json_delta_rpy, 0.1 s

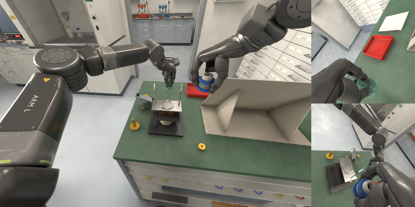R 442 -18 273, 0 0 -100, 60 80 0, 34, tips 15 21 124, 24 70 126, 6 71 125, -10 43 56, -22 42 51. L 666 132 120, -1 0 -100, -91 41 1, 4, tips 15 -36 124, 24 -54 126, 6 -56 125, -10 -43 56, -22 -42 51. Base. Head 18 37. Camera 118 27 463, 71 24 -66, 30 -95 -3

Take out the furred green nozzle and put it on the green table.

{"right": {"grip": 0.20}, "left": {"position": {"x": 13.2, "y": 7.1, "z": -13.6}, "rotation": {"roll": 0.1, "pitch": -0.1, "yaw": 0.4}, "grip": 0.00}}
